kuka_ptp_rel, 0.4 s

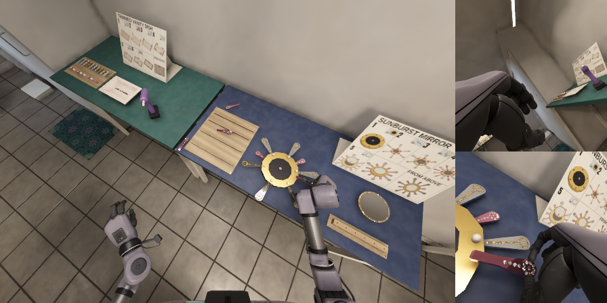R joints -15 16 114 -17 -78 59, 368 -416 42, 0 0 -100, 62 -79 0, 12, tips 14 27 109, 22 63 109, 5 45 62, -12 43 56, -28 40 51. L joints -55 24 117 -96 -52 125, 261 400 144, 63 44 -64, -53 -37 -77, 34, tips 15 -22 125, 23 -72 125, 5 -72 125, -11 -40 66, -27 -38 59. Torso joints 634. Base. Head 0 66. Camera 219 0 786, 41 0 -91, 0 -100 0

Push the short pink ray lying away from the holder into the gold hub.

R: PTP_REL {A1 -4.92, A2 2.93, A3 2.92, A4 1.53, A5 0.98, A6 3.67}
R: GRIP(0.0)
L: PTP_REL {A1 -0.07, A2 0.08, A3 0.01, A4 0.02, A5 -0.06, A6 0.04}
